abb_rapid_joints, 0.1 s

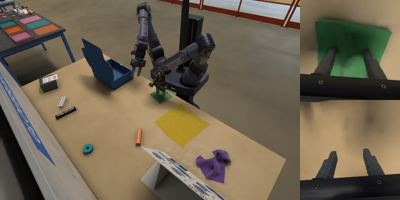R joints -56 5 -29 123 -41 46 146, 395 -140 920, 42 -4 -91, -90 9 -42, 49. L joints -3 31 29 116 -40 55 47, 366 74 815, 0 0 -100, -21 -98 0, 54. Torso joints 390. Base. Camera 1095 649 1675, -52 -49 -70, -64 77 -6
T_ROB_R: MoveAbsJ [-55.7,4.8,-28.7,123.4,-40.7,45.9,145.9], vmax, fine, tool0;
T_ROB_R: g_MoveTo 48.9;
T_ROB_L: MoveAbsJ [-3.0,30.8,29.5,116.1,-40.3,55.2,46.9], vmax, fine, tool0;
T_ROB_L: g_MoveTo 54.0;
Set_torso [390.1];
Set_base [0.0,0.0,0.0];

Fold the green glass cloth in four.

T_ROB_L: MoveAbsJ [-3.3,29.7,29.2,118.3,-39.7,54.1,49.4], vmax, fine, tool0;
Set_base [0.0,0.1,0.0];
